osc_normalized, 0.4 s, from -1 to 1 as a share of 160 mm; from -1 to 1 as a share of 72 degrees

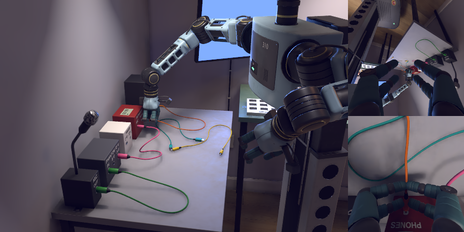R 425 -435 38, 1 0 -100, 33 94 0, 0, tips 19 -5 108, 19 7 108, -19 11 107, -19 -11 107. L 248 313 295, 11 -66 -74, 99 17 0, 31, tips 19 24 131, 19 -23 131, -19 -23 131, -19 24 131. Base. Camera 556 1006 717, -14 -90 -41, -99 17 -2

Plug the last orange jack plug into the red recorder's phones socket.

[0.027, -0.008, -0.004, 0.000, 0.000, 0.000, 1.00, 0.000, 0.024, -0.018, 0.000, -0.038, -0.039, 0.000, -0.045, -0.038, 0.000, 0.045, -0.039, -0.002, 0.000, 0.000, 0.000, 0.000, 0.000, 0.45, 0.000, 0.000, 0.000, 0.000, 0.000, 0.000, 0.000, 0.000, 0.000, 0.000, 0.000, 0.000, 0.000, 0.000, 0.000]
